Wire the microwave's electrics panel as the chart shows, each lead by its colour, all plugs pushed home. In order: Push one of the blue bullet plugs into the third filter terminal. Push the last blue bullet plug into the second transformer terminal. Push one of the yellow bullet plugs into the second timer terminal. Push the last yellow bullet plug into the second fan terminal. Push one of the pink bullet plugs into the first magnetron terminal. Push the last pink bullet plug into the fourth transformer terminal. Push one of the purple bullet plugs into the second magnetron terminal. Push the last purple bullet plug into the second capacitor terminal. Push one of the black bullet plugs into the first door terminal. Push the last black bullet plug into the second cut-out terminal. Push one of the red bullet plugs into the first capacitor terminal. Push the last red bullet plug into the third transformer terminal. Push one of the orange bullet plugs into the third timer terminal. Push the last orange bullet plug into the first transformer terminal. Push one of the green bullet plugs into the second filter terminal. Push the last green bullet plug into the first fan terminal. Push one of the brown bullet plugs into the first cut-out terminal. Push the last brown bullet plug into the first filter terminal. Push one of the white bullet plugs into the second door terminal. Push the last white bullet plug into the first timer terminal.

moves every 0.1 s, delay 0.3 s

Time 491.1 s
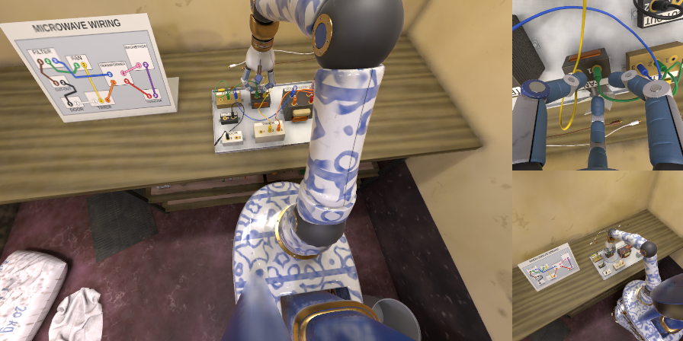C566 R501625389493600504417492555030t500477646i520512646m481511646e529537313 E493566

R500479500499500499500
R500486500499500499500
hold
hold
hold
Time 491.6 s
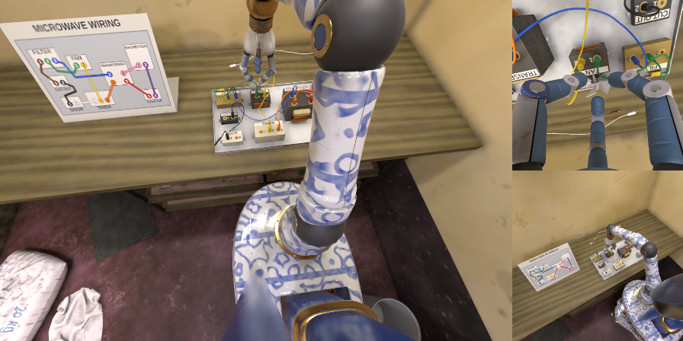C566 R501613388496600503417495556030t500477646i520512646m481511646e528536311 E493566

R500507500
R499515500499500499500
R499518500
R499518500499500499500
R500517500499500498500
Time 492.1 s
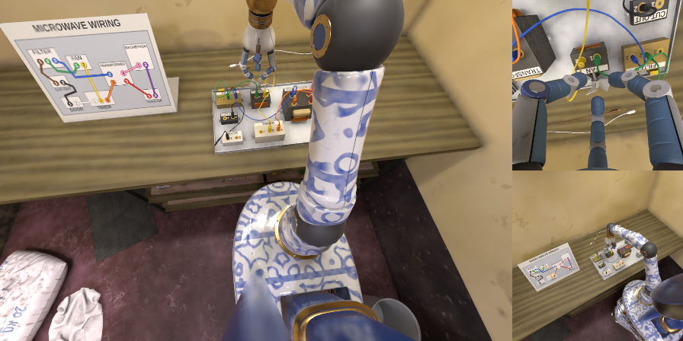C566 R501613389497600502417496556030t500477646i520512646m481511646e528536311 E493566

R499517501
R499515500
R500514499499500499500
R500514500
R500514501
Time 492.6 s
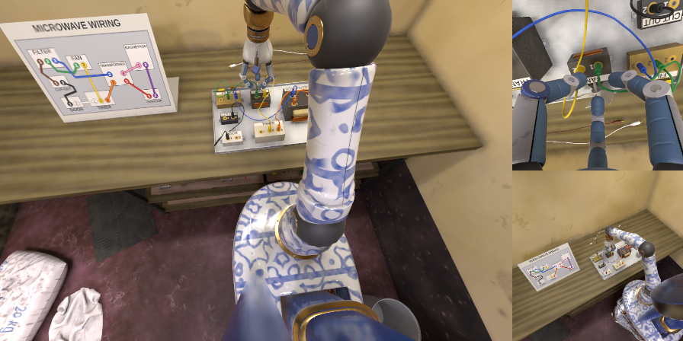C566 R500622389499600500417499556030t500477646i520512646m481511646e527538315 E493566

R500509500
hold
hold
hold
Rt500504500i496498500m503498500
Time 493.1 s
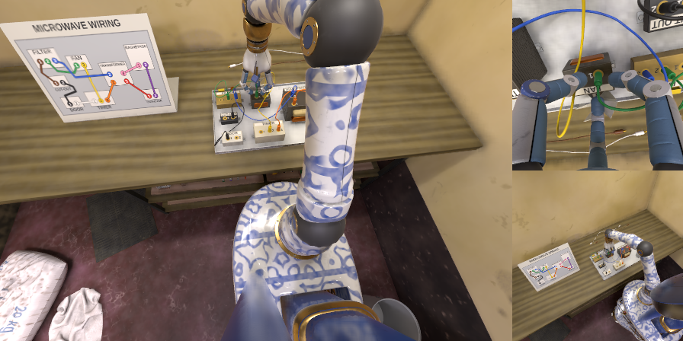C566 R500629389500600499417500556030t500477646i520512646m481511646e526540317 E493566

hold
Rt500504500i496498500m504498500
Rt500504500i496497500m504498500
Rt500504500i496497500m504498500
Rt500504500i496497500m504498500
Rt500504500i496498500m504498500
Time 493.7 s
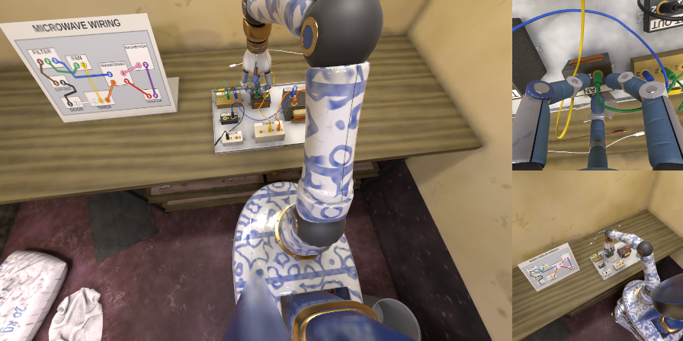C566 R500629389500600500417500556021t500481646i516510647m484509646e526540317 E493566

Rt500504500i496498500m504498500
Rt500504500i495498500m504497500
Rt500504500i495497500m504497500
Rt500505500i495497500m504497500
Rt500499500i500500499m504498500
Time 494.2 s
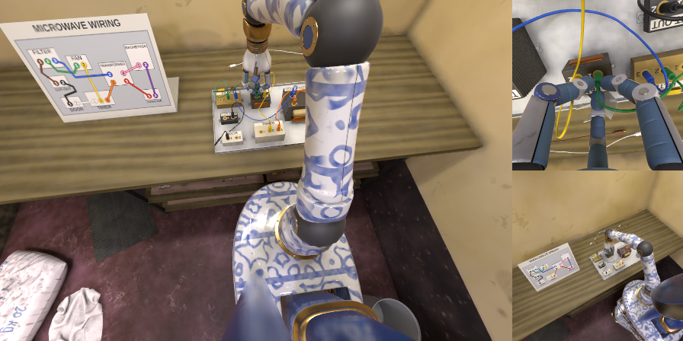C566 R500629389500600500417500556008t500488646i510506647m490506646e526540317 E493566

Rt500502499i497498498m502499499
Rt500507496i490494494m508495495
Rt500512495i485491492m512493492
hold
hold
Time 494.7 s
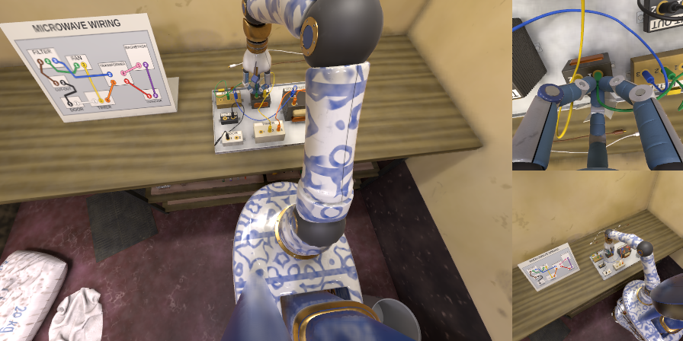C566 R500629389500600499417500556002t500490647i508505647m493504647e526540317 E493566

hold
R500501500
R500502499
R500504499
R500507500t500511494i485490490m513493492
R501509500t500512493i483489489m514492491
R501511500500500500500t500514493i482488488m516491490
R501513500t500513493
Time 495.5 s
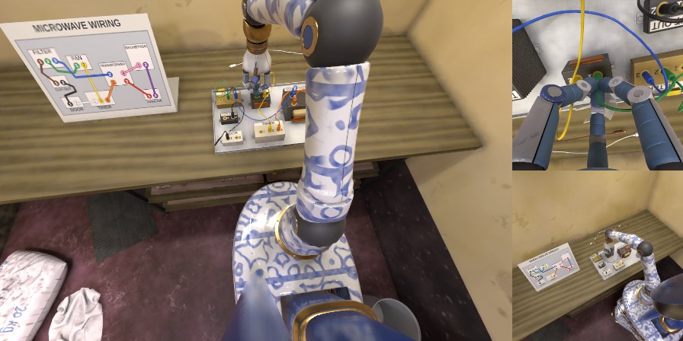C566 R500629389500600500417500556000t500491647i507505647m494503646e526540317 E493566

R500515500m515491490
hold
R501514500
R501509500t500511495i486490491m512493493
R501504500t500509495i487491492m511494494
R501503500
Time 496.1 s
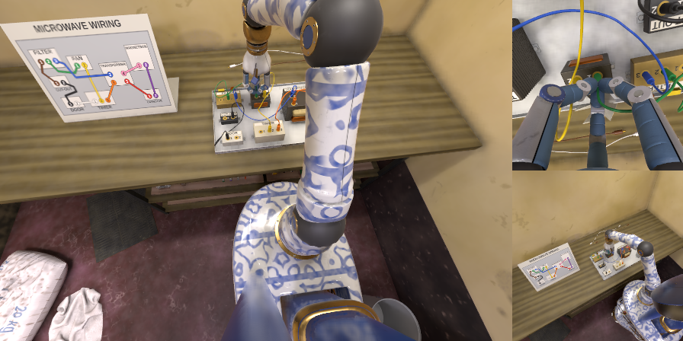C566 R500630389500600501417499555000t500492646i507505647m494503645e526540318 E493566

Rt500511494i485490490m513493492
Rt500512494i484489490m514492491
Rt500513493i483488489m515491490
hold
Rt500507496i490492493m509495494
Rt500495499i503500498m496502499
Rt500487500i512505500m487507501
Rt500486501i513506501m486508502
Ri514507501m488507502
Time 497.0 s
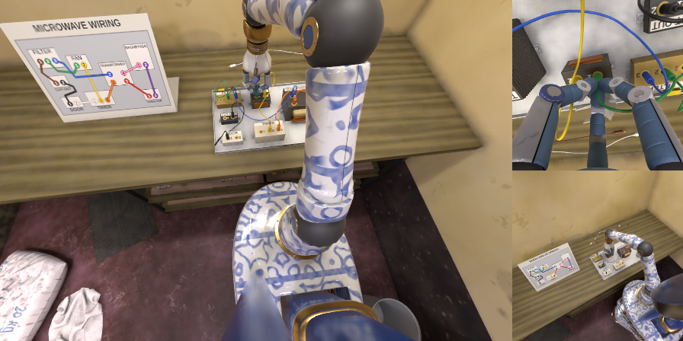C566 R500630389500600500417500555000t500491646i507506647m494503646e526539317 E493566

Ri506503500m495503500
Rt500499500i501501500m499501500
Rt500501500
Rt500501500i499499500
hold
